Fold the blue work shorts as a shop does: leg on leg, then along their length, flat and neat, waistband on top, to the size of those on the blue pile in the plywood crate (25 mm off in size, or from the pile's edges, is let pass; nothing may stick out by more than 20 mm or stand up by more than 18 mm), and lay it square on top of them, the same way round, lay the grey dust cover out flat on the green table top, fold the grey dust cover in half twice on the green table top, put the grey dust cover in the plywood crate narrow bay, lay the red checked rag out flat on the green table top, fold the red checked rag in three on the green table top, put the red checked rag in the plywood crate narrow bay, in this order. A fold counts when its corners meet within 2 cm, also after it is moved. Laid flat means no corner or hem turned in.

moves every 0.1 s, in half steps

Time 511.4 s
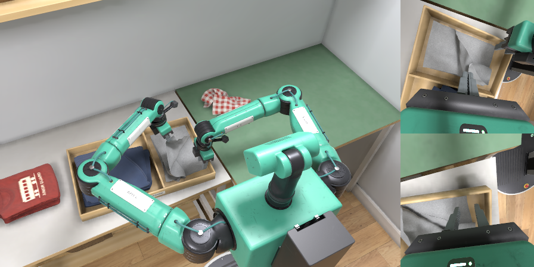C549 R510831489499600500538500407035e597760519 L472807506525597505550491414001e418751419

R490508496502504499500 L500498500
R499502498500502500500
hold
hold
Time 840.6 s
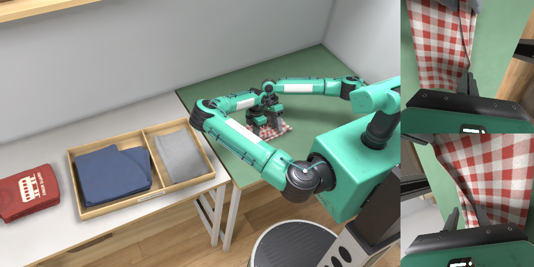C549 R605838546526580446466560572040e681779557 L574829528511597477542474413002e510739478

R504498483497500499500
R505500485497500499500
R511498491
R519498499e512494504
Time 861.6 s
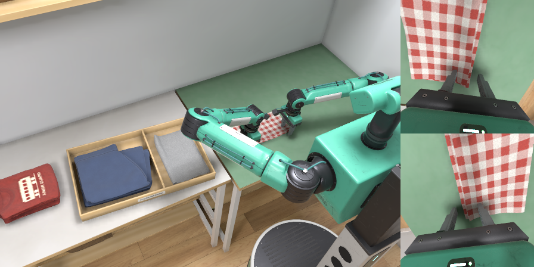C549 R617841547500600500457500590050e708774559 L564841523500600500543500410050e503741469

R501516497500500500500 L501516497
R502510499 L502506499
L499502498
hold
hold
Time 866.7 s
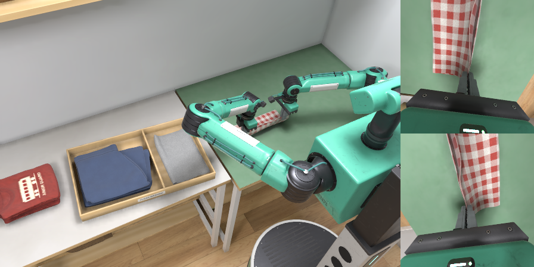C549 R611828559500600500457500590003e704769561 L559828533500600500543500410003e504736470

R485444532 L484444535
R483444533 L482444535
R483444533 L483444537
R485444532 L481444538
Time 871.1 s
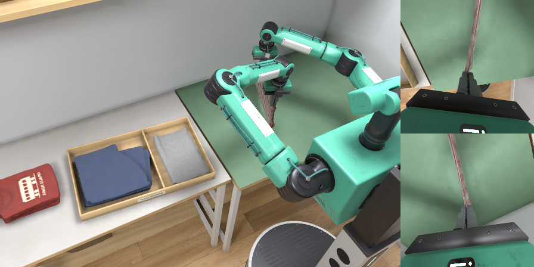C549 R581789598500600499400500492003e666744560 L586788541500600501600500508003e522708480

B496550523
B495558527
B494562529
B494562529
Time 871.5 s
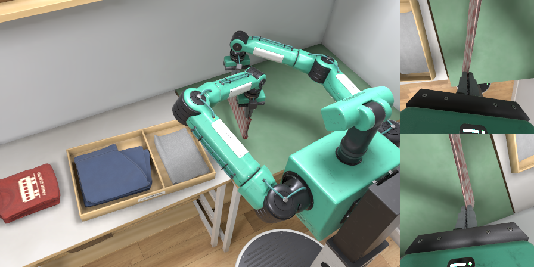C549 R545789578501600499401500484003e636744549 L554788522501600501599499516003e498708458

B494557527
B495548523
B497537518
B499523511
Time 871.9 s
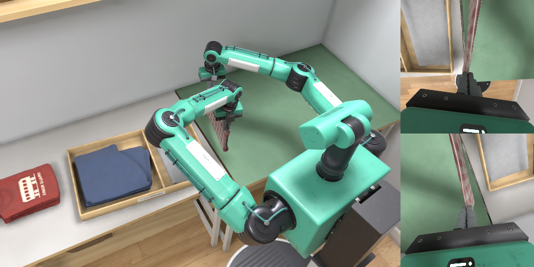C549 R519788561501600500403501478003e610744537 L532788505501600501597499522003e478708437

B500510506
R509500507501500502500 B503511506
B507523512
B512539519
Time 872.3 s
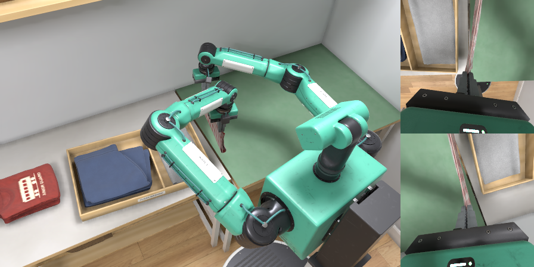C549 R511788558499600499403499475003e601744534 L525788502499600501597500525003e471708431

L483500485499500498500 B515550526
B517557529
R498498496 B516557528
L507498497498502501500 B514550525
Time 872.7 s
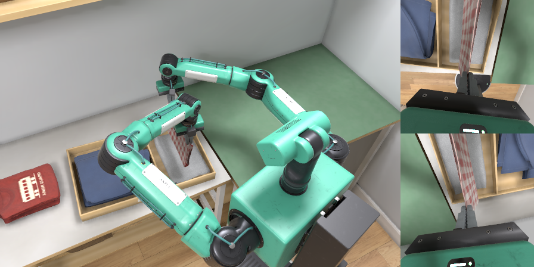C549 R472789540501600500406501467003e568744525 L491789485501600501594499533003e447708412

B512541521
B508527515
B504512507
hold
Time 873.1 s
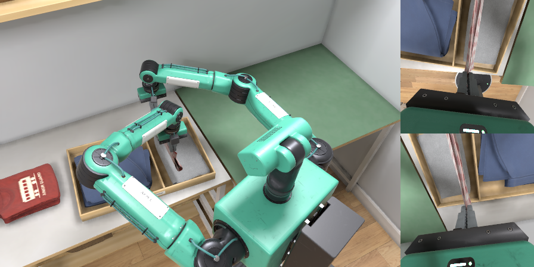C549 R457789532501600500407501464003e550744519 L478788478500600501593499536003e434708401

hold
hold
hold
hold
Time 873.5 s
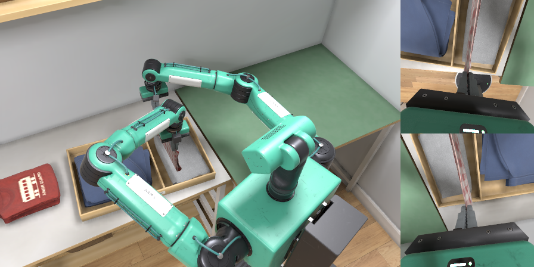C549 R459788532500600500407500464003e551744520 L480788479500600500593500536003e435708401

hold
hold
hold
L502498499500500500500
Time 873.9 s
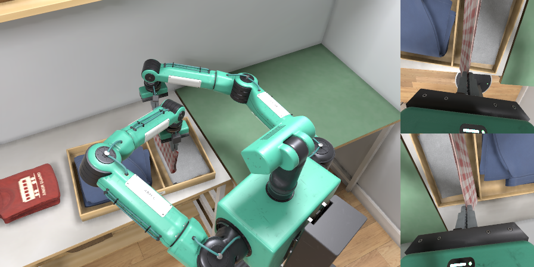C549 R459788532500600500407500464003e550744519 L479788479500600500593500536003e435708401

R501498497
hold
hold
hold
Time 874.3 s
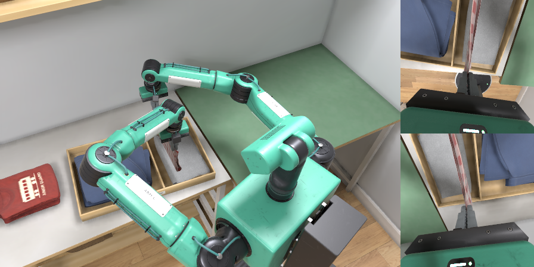C549 R459789532500600500407500464003e550744519 L479788479500600501593500536003e435708402

hold
hold
hold
hold
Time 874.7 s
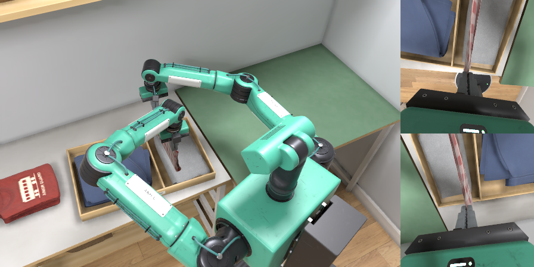C549 R459789532500600500407500464003e550744520 L479788479500600501593500536003e435708402

hold
hold
hold
hold
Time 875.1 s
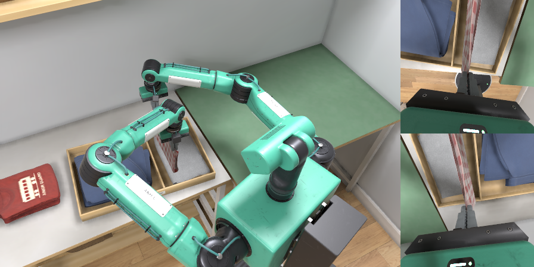C549 R459789532500600500407500464003e550744520 L479788479500600501593500536003e435708402

hold
hold
hold
hold
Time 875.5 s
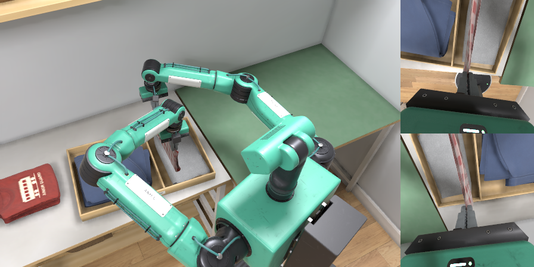C549 R459789532500600500407500464003e550744520 L479788479500600501593500536003e435708402

hold
hold
hold
hold
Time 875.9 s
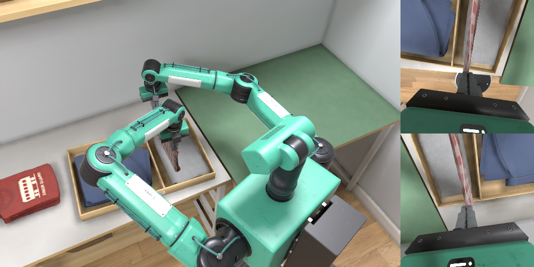C549 R459789532500600500407500464003e550744520 L479788479500600501593500536003e435708402

hold
hold
hold
hold
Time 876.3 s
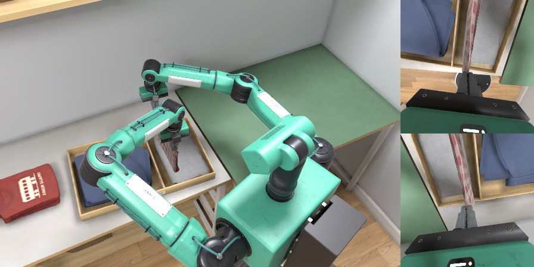C549 R459789532500600500407500464003e550744520 L479788479500600501593500536003e435708402

hold
hold
hold
R501504497 L500506494
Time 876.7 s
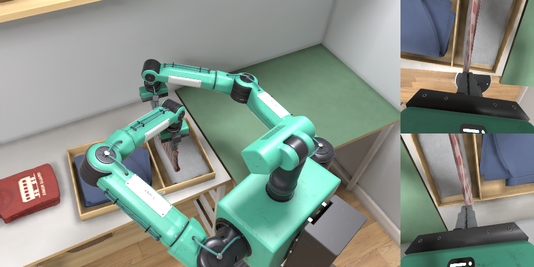C549 R459789532500600500407500464003e550744520 L479788479500600501593500536003e435708402

R498514496 L498514494
R496526495 L495528493
R494534496 L495536493
R496538495 L495540493
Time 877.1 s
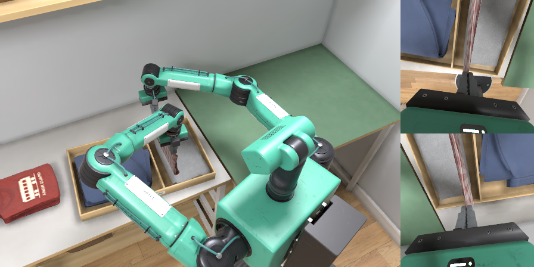C549 R458795532500600500407500464003e550746519 L478794478500600501593500536003e434711402

R497540497 L497540493
R499540498501500502500 L500542494498502501500
R501540497500500504500 L500542496e504518516
R502542499 L500542496497502503500e508516518
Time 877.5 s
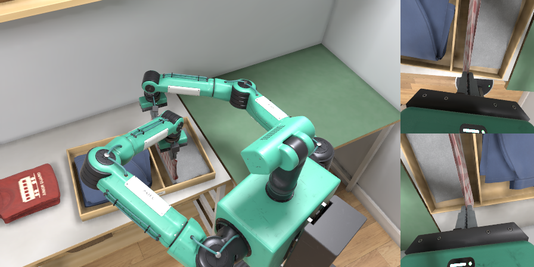C549 R457803532499600500407499464003e550751519 L478803478499600500593501536003e433715404

R503540501500502504500 L500540496498500505500
R504536500498500510500 L506538498498500510500
R508530503495500515500 L510534498495500513500
R520526507493500520500 L520526502492502518500
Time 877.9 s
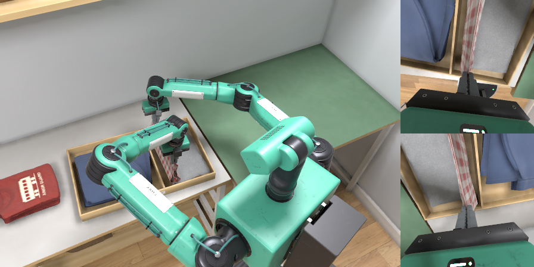C549 R458811532492600497407491464003e554757521 L479811478492600497593509536003e436717409

R528520510494500522500 L529522507491502521500
R533520512494500522500e565526525 L534522508491500521500
R531520511493500520500 L533522506491500519500
R530522509492502518500 L528522506492502518500
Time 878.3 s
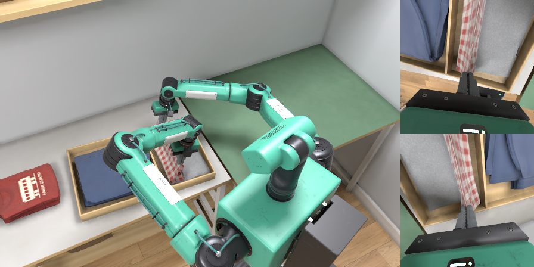C549 R464816534478597492410476465003e567762526 L485815481478597491591524535003e446717420

R528520510492502518500 L528524506492502518500
R526520511493500520500 L528524504492500518500
R526522511493500520500 L528524504492500518500
R525522509495500519500 L528524504492500518500e549528540
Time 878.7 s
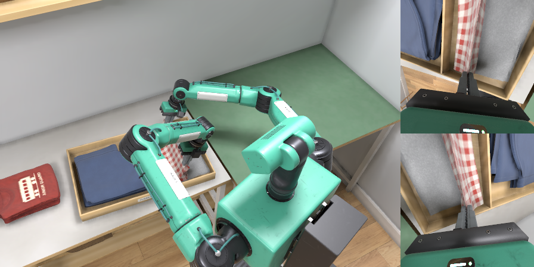C549 R470821536465593486413463466003e579768528 L490820483465593487587537533003e457720429

R525522509495502519500 L528524504492502518500e541546537
R525522509493502520500 L526524505492502518500e536560535
R525524509493502520500 L526526505492500518500e535564531
R524522510493500520500 L526526505492500518500e539568531
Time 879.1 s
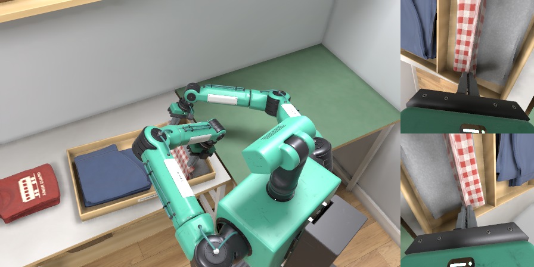C549 R475826538453587482419450469003e590774529 L496826485453587483581550531003e465729436

R523522508493500520500 L525526503491500519500e539568527
R524524510493500520500 L525524503492500518500e538570523
R523524508492502518500 L525524503492500518500e539566521
R520522507494502516500e520520496 L520522502494502516500e542550517
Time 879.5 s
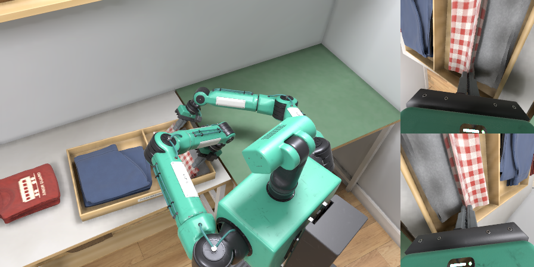C549 R480831540443579477426438472003e600780527 L500831487442579478573562528003e473742441

R518520506497502514500e525522492 L518520501495502513500
R513512505498502512500 L513514499495500509500
R510510502499502507500 L512512497496500506500
R503502503500500504500
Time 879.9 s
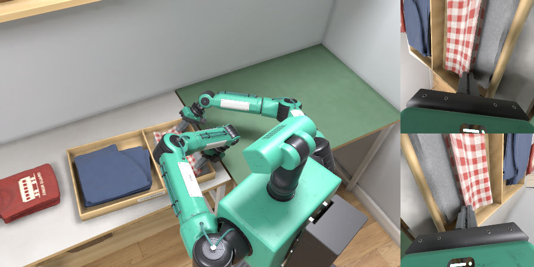C549 R482835541438575476430434473003e604784526 L503834488437574476569567527003e480747443

hold
hold
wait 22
R503496501 L505500496
R508496503 L507500497
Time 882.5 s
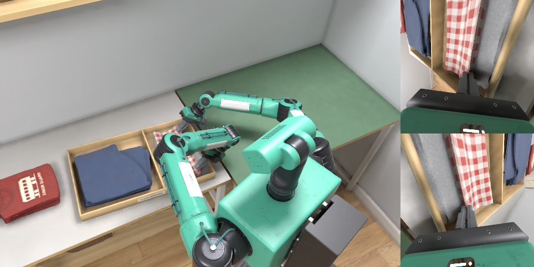C549 R482835541438574476431433472003e605784526 L503834488437574477569567527003e480747444

R510496504 L510500498
R508496503 L510502498
R507498501 L512502497
R508498503 L510502498e507518501
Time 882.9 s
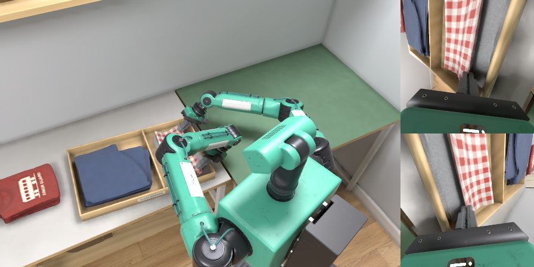C549 R484835542438574476431433473003e606784526 L505835488437574477569567527003e482748444

hold
L502500495
hold
hold
R500496500
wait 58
R500496500500502500511 L500498496500500500511
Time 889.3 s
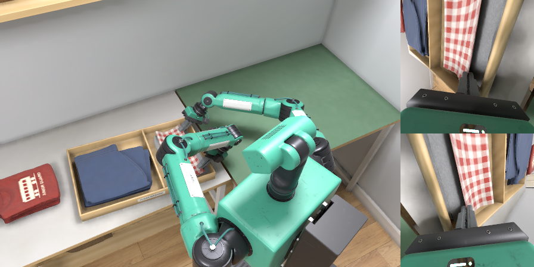C549 R485835542438574476431433473003e607784526 L506835489437574477569567527003e482750444

hold
R499496498
L498498496
R498496496
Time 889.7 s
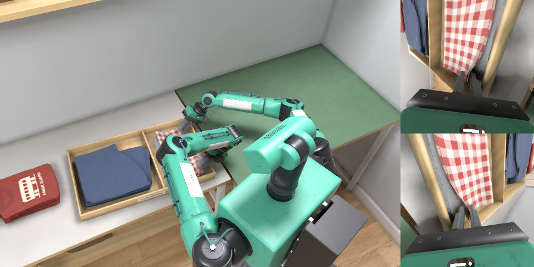C549 R485835543438574476431433473014e607784526 L506835488437574477569567527014e482750444

R498496496 L498496496
R498494494 L497494497
R496492495 L496494495
R496490495 L496492495
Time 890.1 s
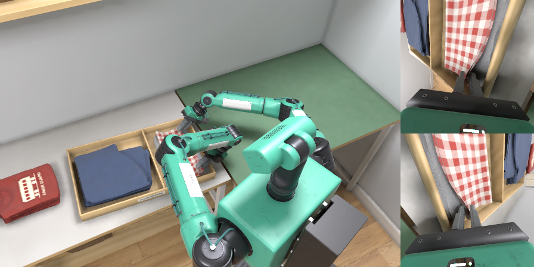C549 R484834542438574476431433473014e606784526 L505834488437574477569567527014e481749444

R504488498 L504490498
R514484503 L514484503
R525476507 L526478506e509516501
R529470507 L529470507e504530498
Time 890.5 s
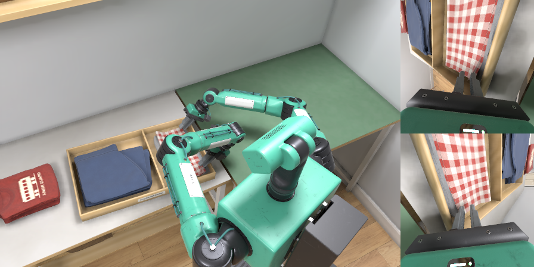C549 R488831544438574476431433473014e609782526 L509831489437574477570567526014e482749444

R525468507 L522470506e501528497
R517468504 L515470505499500498500e502516499
R509470501503500492500 L509472501503500492500
R504472498506500484500 L504474498506500484500
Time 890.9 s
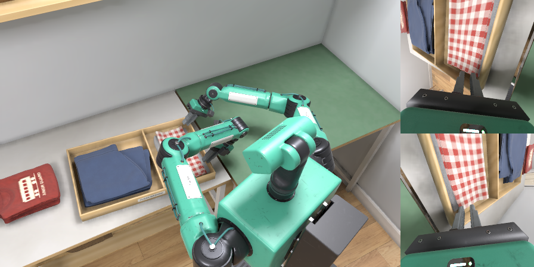C549 R491825545440577477428436472014e612779527 L512825491440577478572564527014e481753443

R498472496508500477500 L498474496508500477500
R496476495508500473503 L496476495509500475500
R496476495510500472500 L494478496510500472500
R494482496512500471504e451464512 L494482496512500471506
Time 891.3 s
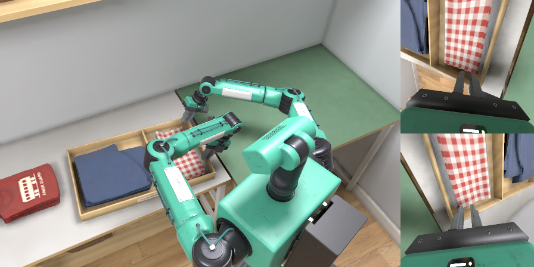C549 R490820544455588483418452469021e606773530 L511820490456588483583547531014e470750439

R493484494512500471500 L493484494510498472500
R489484494512500471504 L491486493510498472507
R485488491510500472500 L485488491510500472500
R483488490510500472504 L481490491510500472504
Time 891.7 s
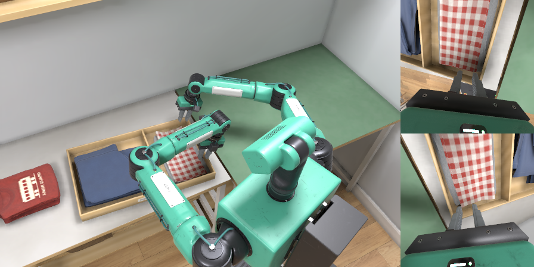C549 R488818544474596490410473466029e595766531 L509818489475596490590527534029e458751433

R483490490511500474500 L481492491509500475500
R484492492509500479500 L484494492509500479500
R486494493506500484500 L488496492506500484500
R491496493504500490500 L491498493504500490500
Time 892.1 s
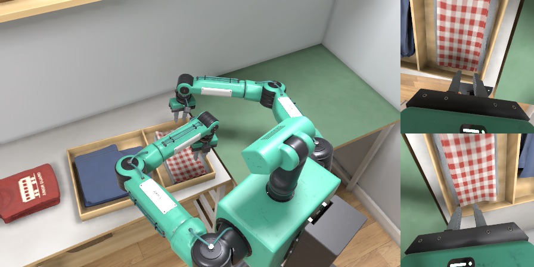C549 R485817542488599496407488464029e584763531 L505817488488599496593512535029e448754425

R496496495502500495500 L496498495502500495500
R498498496501500497500 L499496498501500497500
R501498497
L499498498
hold
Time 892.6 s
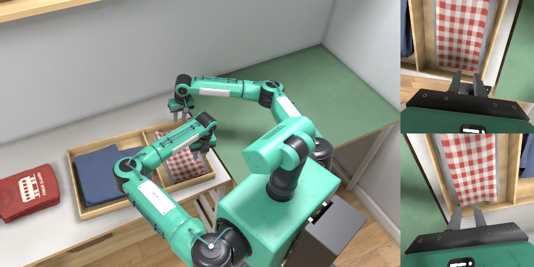C549 R484817542490599496407489464029e582762530 L505817488490599496593510535029e446754424

hold
R498498496 L498500496
R498498494
L498500496
L498498496
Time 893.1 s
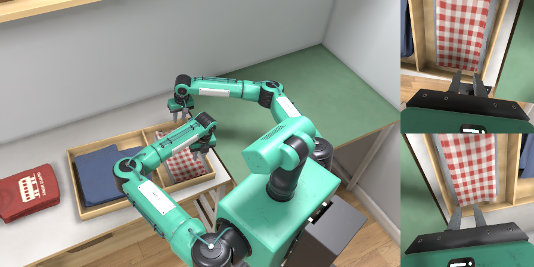C549 R484817542490599496407489464029e581762530 L505817488490599496593510535029e446755424

hold
R501498497500500500506 L499498498500500500506
R507486495500504500500 L499488492500502500500e497490499
R512470493501508497511 L496470484501506497512e488480492
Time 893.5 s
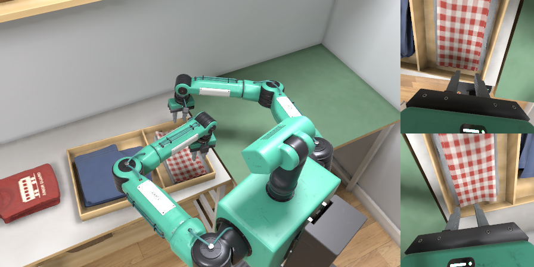C549 R485816542490599496407490466045e582762530 L504816487490599496593510534044e446754423

R525446487502514495500 L493446473502510495500
R537428480502520490511 L489428459502514490511
R547420476502524490500 L486422452502516490500
R550426475502524490508 L486428450502518490507
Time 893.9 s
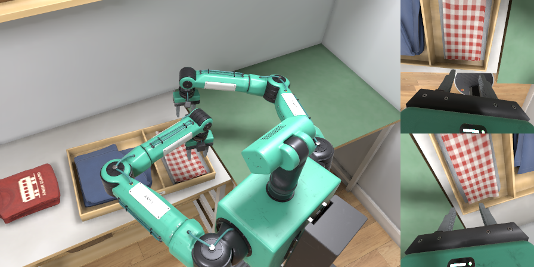C549 R493802538496600499402496480065e586756532 L502802479496600499597504525064e439748417

R557438474501524491500e534468508 L486440450502518490500
R560450473501522493506 L483450449501516493507
R564458471500520496500 L482460447499514498500
R569462467499522498506 L482462445500514500506
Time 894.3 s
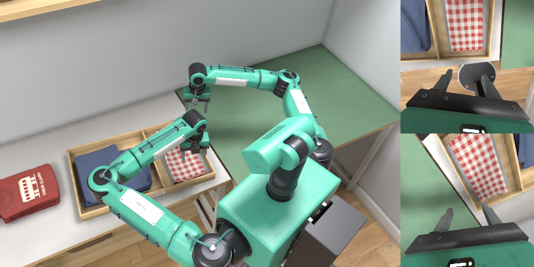C549 R505792533500600500400500496077e596751534 L499792469500600500599500513077e431744408

R573464468500522500500 L482464445500516500500
R576466464500520500506 L480468441500516500506
R582470462499520498500 L479472439498514501500e473486457
R585476460497520499505 L477476440498514501505e471484451
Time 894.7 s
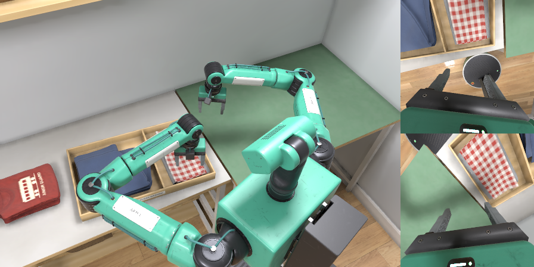C549 R519786527499600501400499509083e610749534 L495786459500600501600500504083e425741399

R584482463497520499500e574492491 L479482444500514500500
R577488466500518500500e569494489 L483488449500512500500
R564490471500514500500e556492488 L487492458498510501500
R549496478499510498500 L489496468498508501500
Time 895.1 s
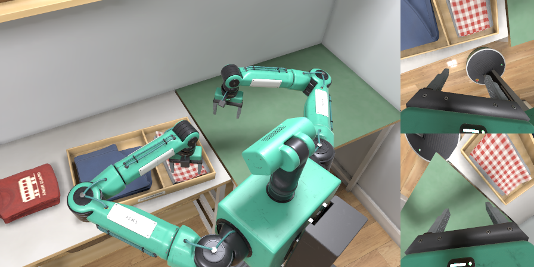C549 R537783520499600500403499523088e626748531 L491783448500600500600500494088e421739390

R529498486 L492496482
R512500493499502498503 L496500491500502500503
hold
R499498498
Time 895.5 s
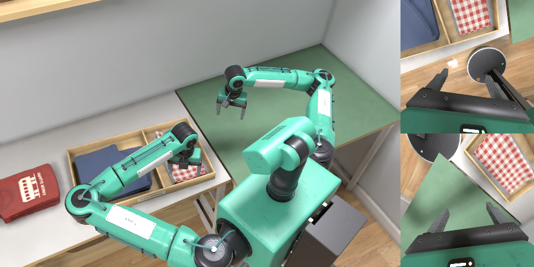C549 R539783519500600500403500524091e629747531 L491783446500600500600500492091e420739388

hold
hold
hold
hold
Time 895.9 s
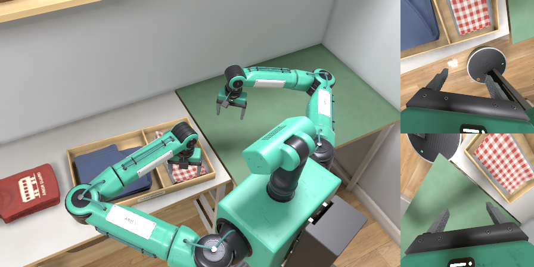C549 R539784519500600500403500524091e629748531 L491783446500600500600500492091e420739388

hold
hold
hold
hold
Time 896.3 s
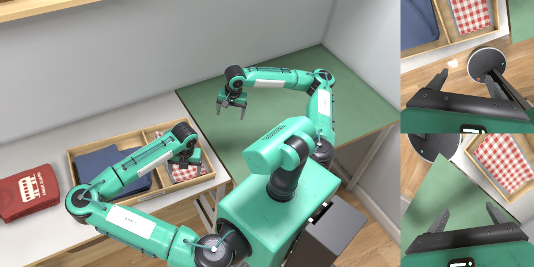C549 R539784519500600500403500524091e629748531 L491783446500600500600500492091e420739388

done
